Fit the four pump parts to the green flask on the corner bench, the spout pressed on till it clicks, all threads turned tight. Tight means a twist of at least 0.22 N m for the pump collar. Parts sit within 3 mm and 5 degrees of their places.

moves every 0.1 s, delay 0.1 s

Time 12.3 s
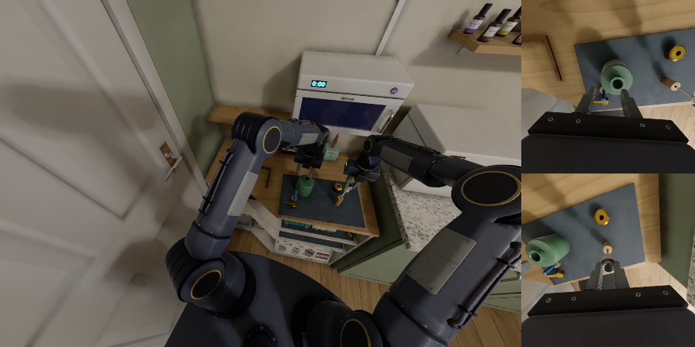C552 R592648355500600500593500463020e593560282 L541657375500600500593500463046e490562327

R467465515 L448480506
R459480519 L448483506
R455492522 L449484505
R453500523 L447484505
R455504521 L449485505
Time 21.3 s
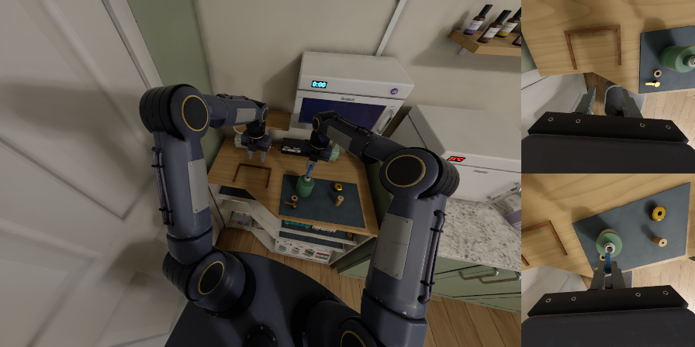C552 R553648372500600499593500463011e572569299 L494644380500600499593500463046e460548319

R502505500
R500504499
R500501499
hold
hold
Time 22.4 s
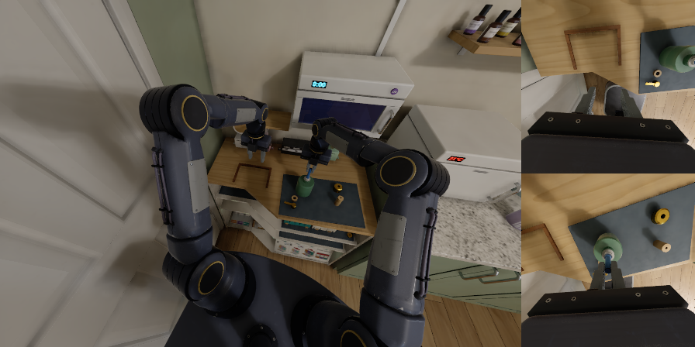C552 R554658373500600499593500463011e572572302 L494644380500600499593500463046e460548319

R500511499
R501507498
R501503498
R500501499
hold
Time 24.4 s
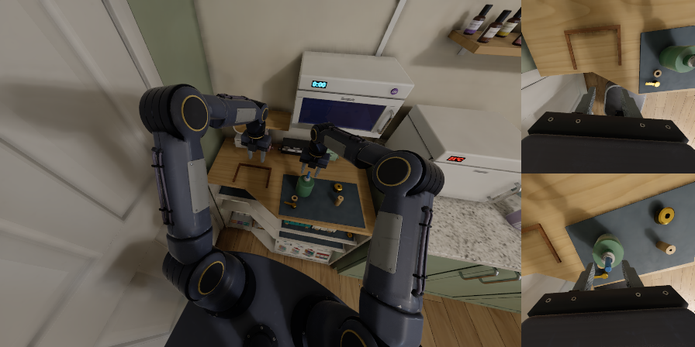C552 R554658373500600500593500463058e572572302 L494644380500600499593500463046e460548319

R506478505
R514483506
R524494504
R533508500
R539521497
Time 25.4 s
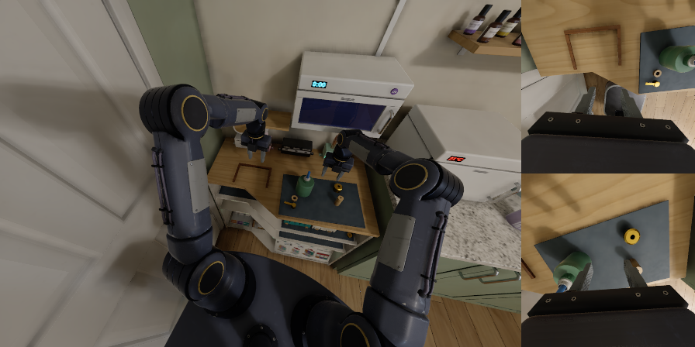C552 R587673373500600500593500463058e586580301 L494644380500600500593500463046e460548319

R532530498
R527525501
R521520502
R515514504
R510510505
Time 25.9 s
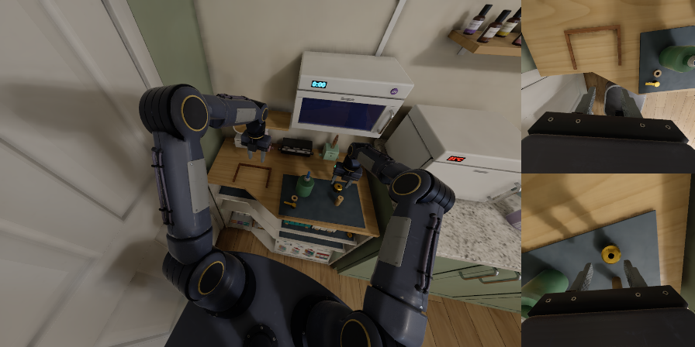C552 R598684374500600500593500463058e592591303 L494644380500600500593500463046e460548319

R504507503
R501504500
R500501499
hold
hold
hold
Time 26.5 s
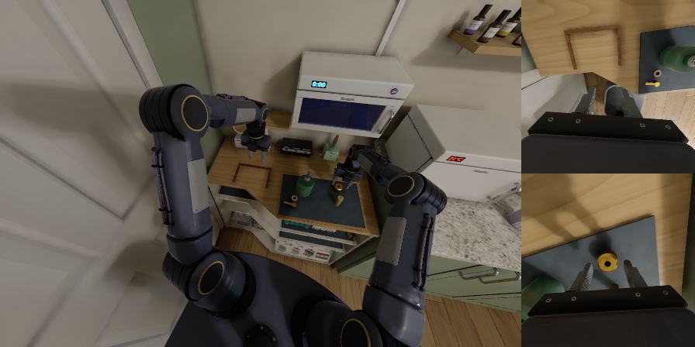C552 R599686375500600500593500463058e592594304 L494644380500600499593500463046e460548319

R499504499
R499509499
R499514499
R499516499
R500513499
R500508499
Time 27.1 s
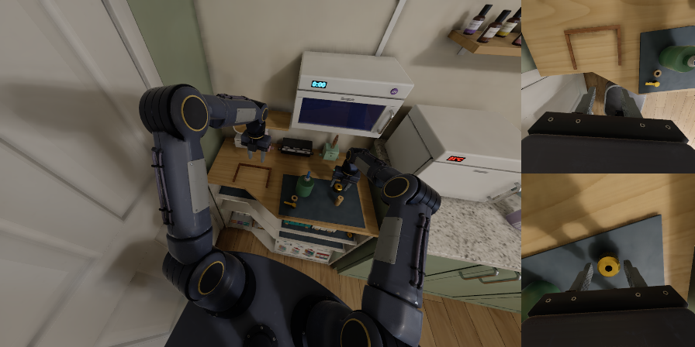C552 R599694375500600500593500463058e591599305 L494644380500600499593500463046e460548319

R500504499
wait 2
R500499499500500500460
R500499499500500500460
R500499499500500500460
hold
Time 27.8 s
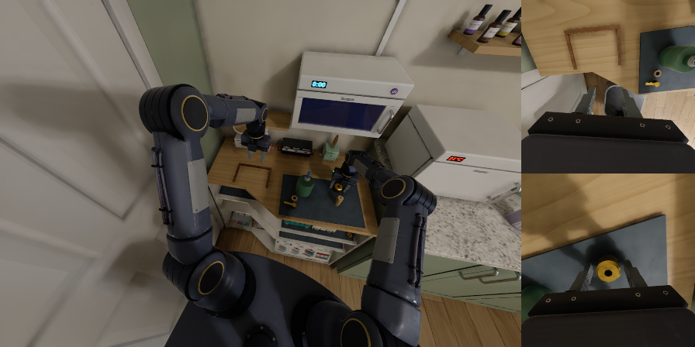C552 R599695375500600500593500463057e591600306 L494644380500600499593500463046e460548319

hold
R499499498500500500460
R499499499500500500490
R500499499500500500490
R500499499500500500490
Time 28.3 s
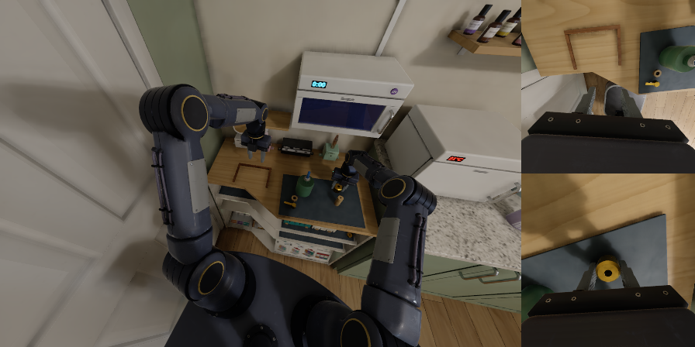C552 R599695375500600499593500463041e591600306 L494644380500600499593500463046e460548319

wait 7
R499492498
R497483498
R493469497e502481494
R487460495
R482454495
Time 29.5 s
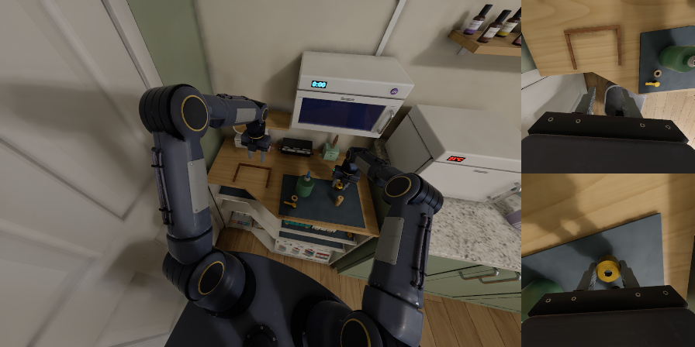C552 R596683374500600500593500463041e591590303 L494644380500600499593500463046e460548319

R476454495
R470457496
R465461497
R460466498
R456471499
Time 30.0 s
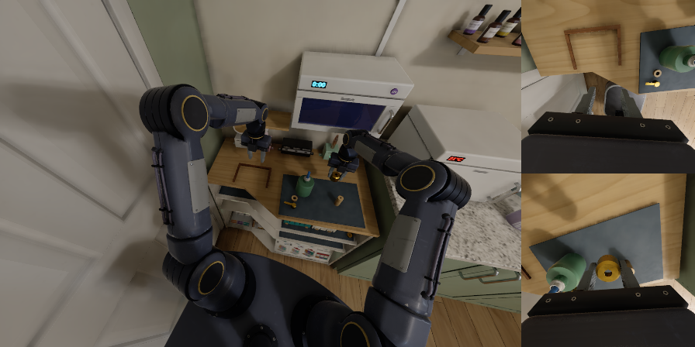C552 R580661372500600500593499463041e584575299 L494644380500600499593500463046e460548319

R455475500
R458479500
R465484500
R470489500
R478495500
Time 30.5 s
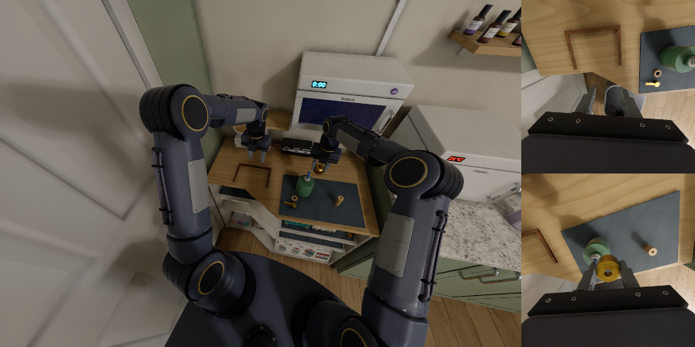C552 R558651373500600499593499463041e574569300 L494644380500600499593500463046e460548319

R485500500
R492503499
R498505499
hold
hold
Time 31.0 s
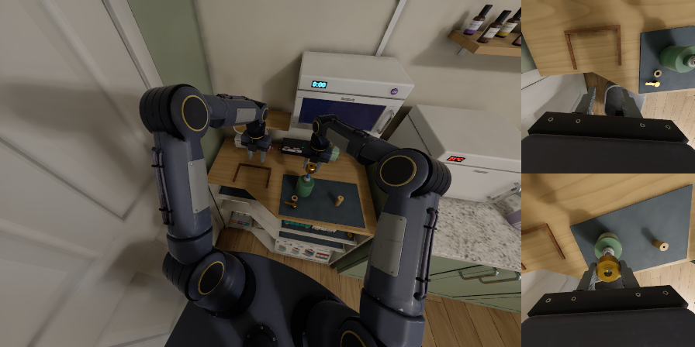C552 R554653373500600499593500463041e572570301 L494644380500600499593500463046e460548319

hold
R500505499
R500512499
R501519499
R501523499
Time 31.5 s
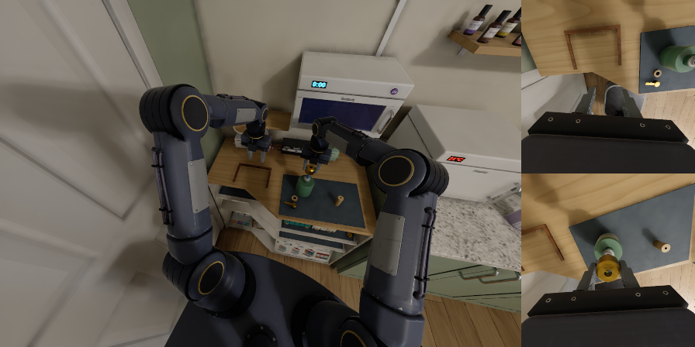C552 R554657373500600499593500463041e572572302 L494644380500600499593500463046e460548319

R500522499
R499519499
R500514498
R501510498
R501507499
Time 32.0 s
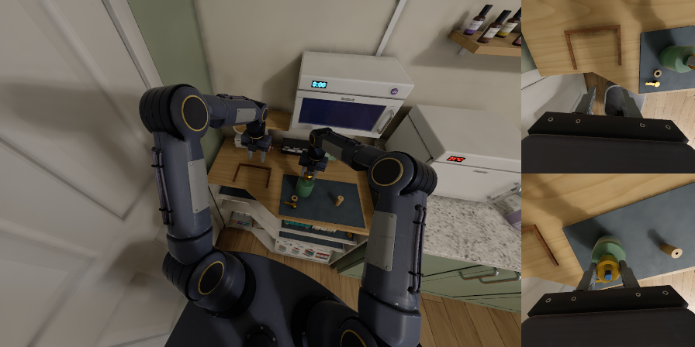C552 R554668373500600499593500463041e572576304 L494644380500600499593500463046e460548319

R500505499
hold
hold
R500503499500522500500e499503501
R500504499500544500500
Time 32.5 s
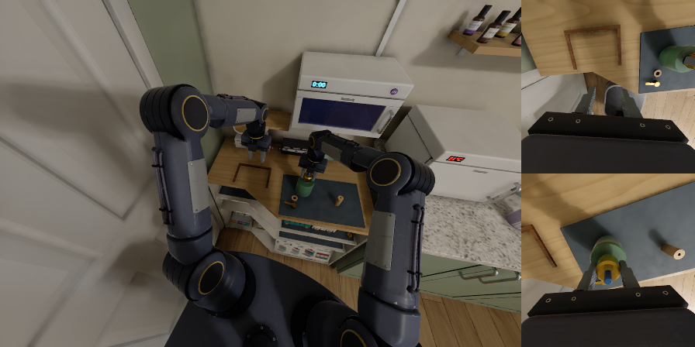C552 R554668373500600500592500460041e572576305 L494644380500600500593500463046e460548320

R500504499500553500500
R500504499500553500500
R500504499500554500500
R500504499500553500500
R500504499500553500500
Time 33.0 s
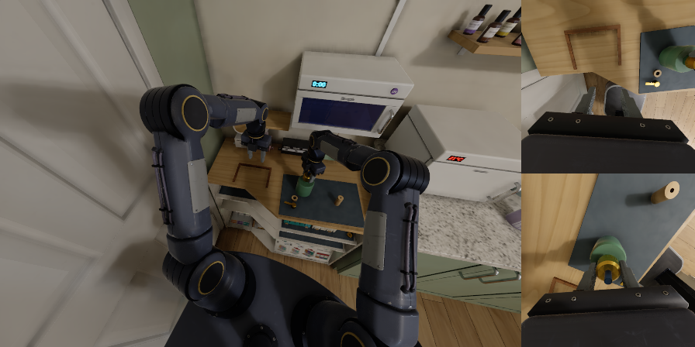C552 R555668373500600500518500402041e565574305 L494643380500600500593500463046e460548320

R500504499500554500500
R500504499500554500500
R500503499500553500500e488500502
R500502499500553500500
R500502499500552500500
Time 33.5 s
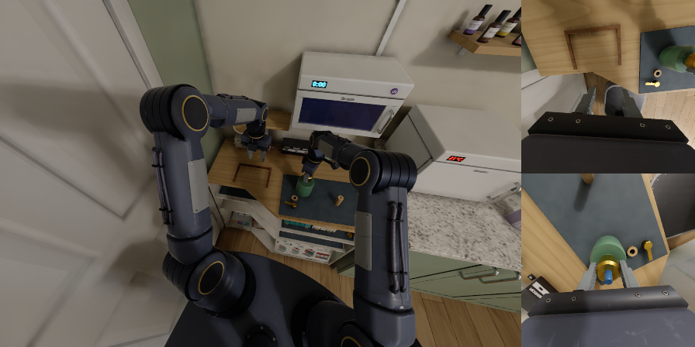C552 R554669373500600500421500439041e558572304 L494644380500600499593500463046e460548320

R500501499500544500500
R500501499500530500510
R500500499500517500500
hold
hold
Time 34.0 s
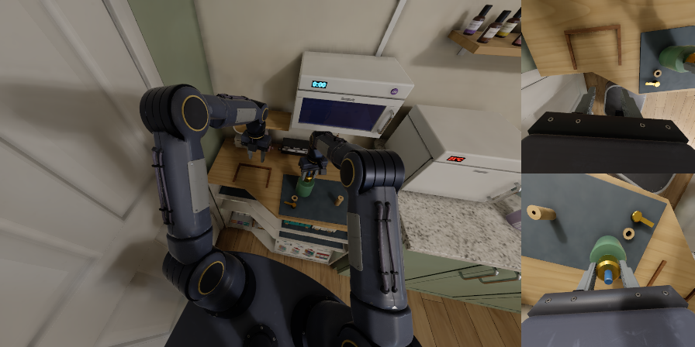C552 R554668373500600500401500483041e554572304 L494644380500600499593500463046e460548320

hold
hold
R500499499500496500500
R500499499500478500500
R501499499500459500500
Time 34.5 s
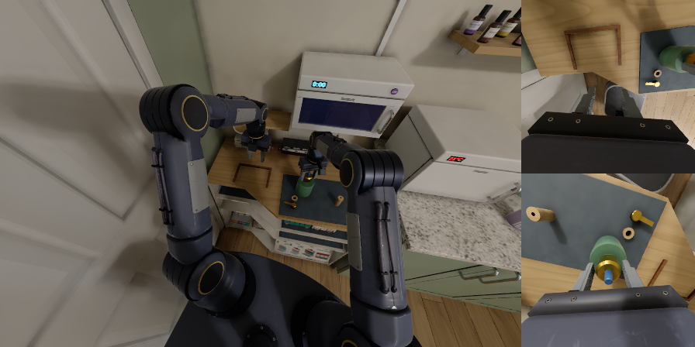C552 R554669373500600500405500470051e555572304 L494644380500600499593500463046e460548319

R501499499500451500500
R501499499500449500500
R500499499500449500500
R500499499500449501500
R500499499500449501500
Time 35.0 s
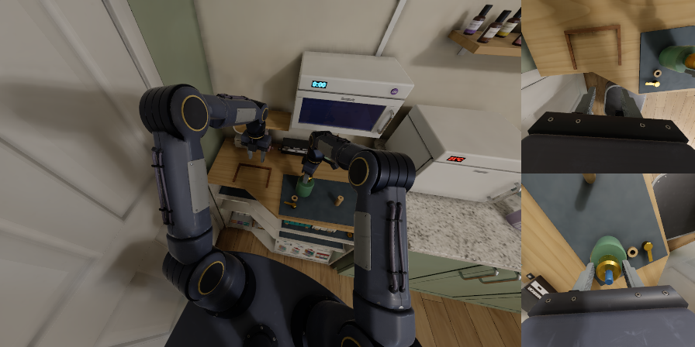C552 R554669373500600499460500408051e561573304 L494644380500600499593500463046e460548319

R500500499501449500500
R500500498501448500500
R500499498500448500500
R500499499500449500500
R500500499500449500500
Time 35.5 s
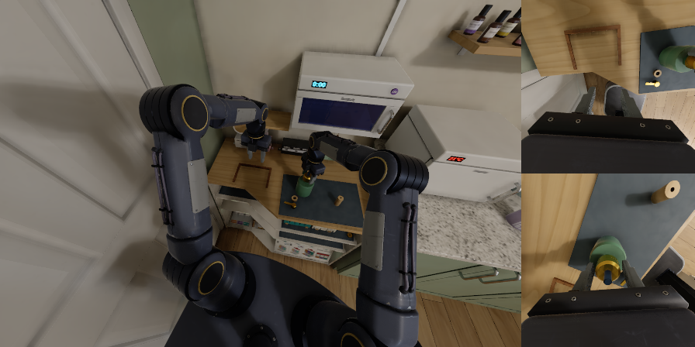C552 R554669373500600500553500415051e568574304 L494644380500600499593500463046e460548319

R500500499500448500500
R500499499500448500500
R501499499500448500500e514509501
R500499499500449500500
R500499499500450500500
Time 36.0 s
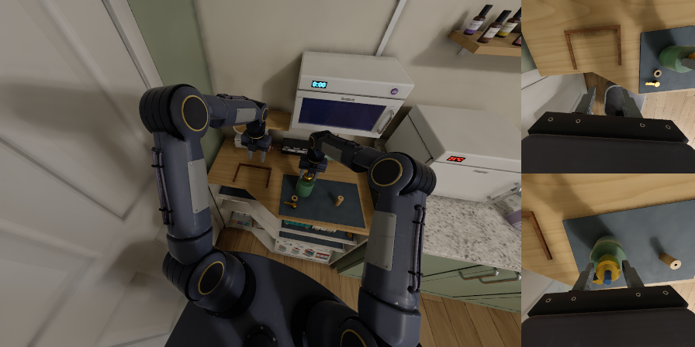C552 R554669373500600500600500506051e574577304 L494643380500600499593500463046e460548319

R500499499500449500500
R501500499500449500500
R500500499500449500500
R500499499500449500500
R500499499500449500500
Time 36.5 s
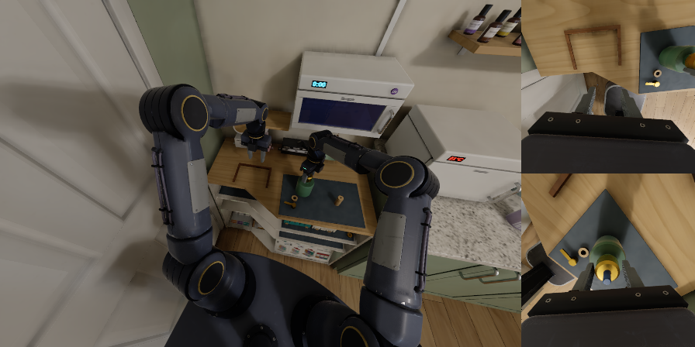C552 R554669373500600500560500580051e579581305 L494643380500600499593500463046e460548319

R500499498500449500500e511510501
R500499499500449500500
R501500499500449500500
R500500499500448501500
R500499498500448501500
